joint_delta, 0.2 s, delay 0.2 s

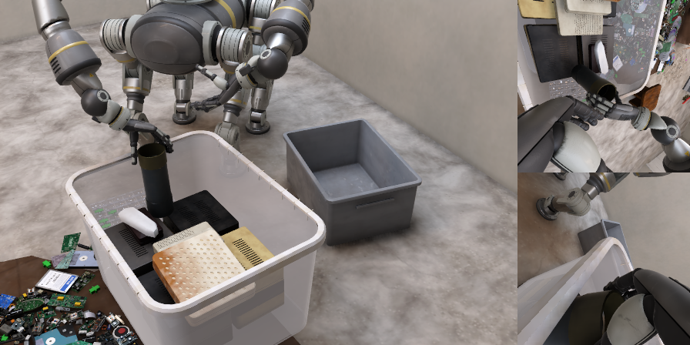R joints 98 -1 -122 41 -30 33 29, 583 97 329, 25 32 -91, -78 63 0, 81, tips 13 -9 104, 18 88 105, 3 89 105, -11 89 102, -24 87 86. L joints 33 43 -7 89 110 -67 61, 535 227 521, 3 -99 15, -20 15 97, 81, tips 13 10 103, 18 -89 104, 4 -90 105, -11 -90 102, -23 -87 86. Torso joints 12. Camera 1717 772 1151, -78 -26 -57, -29 96 -3

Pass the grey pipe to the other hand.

R500500500500500500500488t500509501i500491501m500491500r500491500l500494503 Lt500500500i500500500m500500500r501500500l500500500
